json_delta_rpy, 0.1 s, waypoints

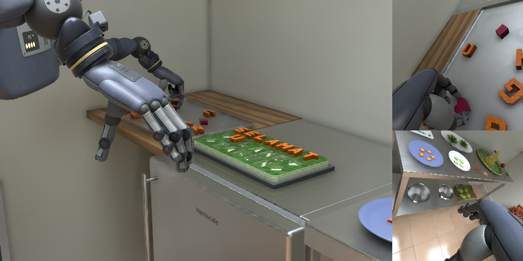R 473 -386 252, 0 0 -100, 100 0 0, 96, tips 15 -12 123, 21 106 124, 4 106 125, -13 107 122, -28 104 102. L 226 712 25, -1 0 -100, -97 -23 1, 14, tips 15 -26 124, 15 -67 126, 6 -43 74, -10 -40 66, -21 -39 60. Base. Camera 696 -1068 510, -20 93 -30, 98 21 -2

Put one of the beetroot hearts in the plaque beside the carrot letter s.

{"right": {"position": {"x": 0.2, "y": -0.3, "z": -0.1}}, "left": {"position": {"x": 2.4, "y": -3.5, "z": 16.4}, "rotation": {"roll": 0.0, "pitch": -0.1, "yaw": -0.4}, "grip": 0.00, "thumb": {"thumb_x": 1.0, "thumb_y": -6.5, "thumb_z": -2.0}, "index": {"index_x": 1.0, "index_y": 6.8, "index_z": -2.1}, "middle": {"middle_x": 0.0, "middle_y": 0.0, "middle_z": -3.0}, "ring": {"ring_x": 0.0, "ring_y": 0.0, "ring_z": -3.0}, "little": {"little_x": 0.0, "little_y": 0.0, "little_z": -2.0}}, "base": {"forward": 0.3, "left": 0.0, "turn_left": 0.0}}
